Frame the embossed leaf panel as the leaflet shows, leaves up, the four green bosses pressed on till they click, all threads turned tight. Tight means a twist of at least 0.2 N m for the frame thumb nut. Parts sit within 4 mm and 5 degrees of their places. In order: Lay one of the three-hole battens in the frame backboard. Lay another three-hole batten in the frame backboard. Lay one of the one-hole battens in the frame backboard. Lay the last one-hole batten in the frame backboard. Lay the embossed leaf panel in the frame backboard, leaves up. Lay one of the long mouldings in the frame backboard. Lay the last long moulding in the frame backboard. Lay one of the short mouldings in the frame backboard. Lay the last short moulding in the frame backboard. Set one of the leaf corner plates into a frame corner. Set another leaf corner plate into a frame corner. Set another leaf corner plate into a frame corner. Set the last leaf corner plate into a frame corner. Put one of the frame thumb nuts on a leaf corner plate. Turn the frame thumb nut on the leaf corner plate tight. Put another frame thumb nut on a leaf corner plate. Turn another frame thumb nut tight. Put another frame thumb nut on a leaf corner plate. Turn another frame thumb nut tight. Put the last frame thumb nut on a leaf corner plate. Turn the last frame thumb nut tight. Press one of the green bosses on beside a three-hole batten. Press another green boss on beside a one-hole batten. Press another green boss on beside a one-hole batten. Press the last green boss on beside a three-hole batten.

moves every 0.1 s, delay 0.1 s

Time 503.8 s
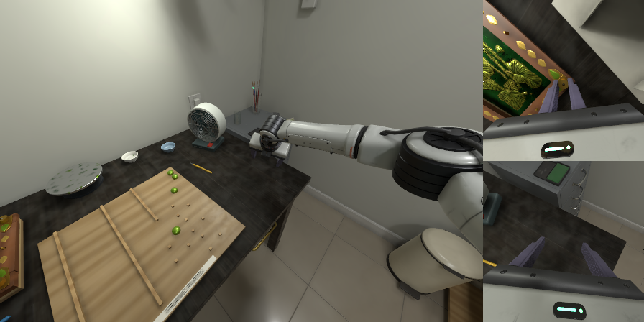C540 R526612385507585552593514466096e569537294 L292619216500600500492500400024e367547206

L501501499499552500500
L501501499499552500500
L500501499499553499500
L500500499499553499500
L500500499500553500500
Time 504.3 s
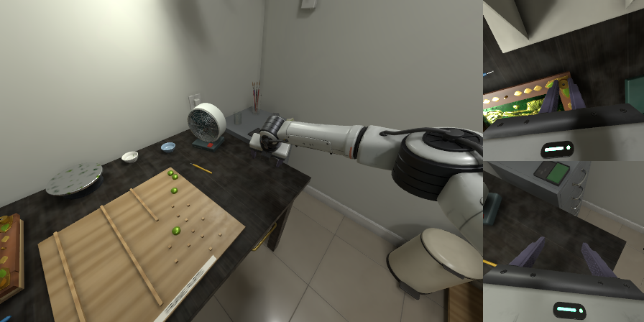C540 R526613385507585552593514466096e569537294 L292619216500600500416500446024e367546207

L500500499500552500500
L500500499500552500500
L500500500500553500500
L500500500500553500500
L500500500500552500500
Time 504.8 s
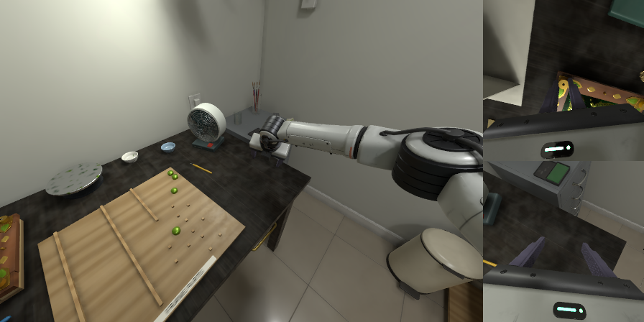C540 R526612385507585552593514466096e569537294 L292619216500600500414500552024e367546208

L500500499500552500500
L500500499500549500500
L500500500500530500500
L500500500500510500500
hold
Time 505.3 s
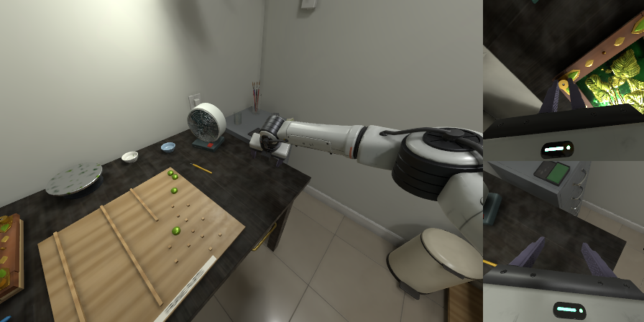C540 R526612385507585552593514466096e569537294 L292619216500600500474500597024e366546208

hold
L500500499500500500510
L500500499500500500509
hold
L500500500
L500500501500488500500
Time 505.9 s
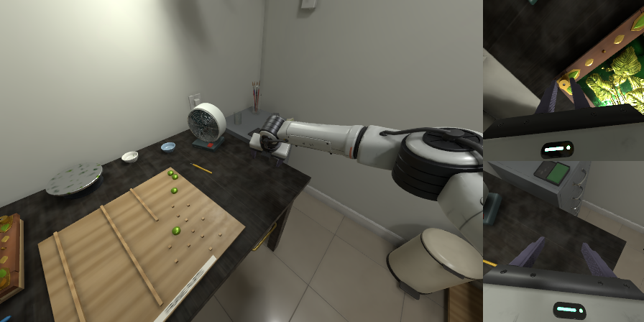C540 R526612385507585552593514466096e569537294 L292619216500600500475500597033e367546208

L500500501500468500500e501497498
L500500501500454500500
L500500499500450500500
L500500500500449500500
L501500500500449500500
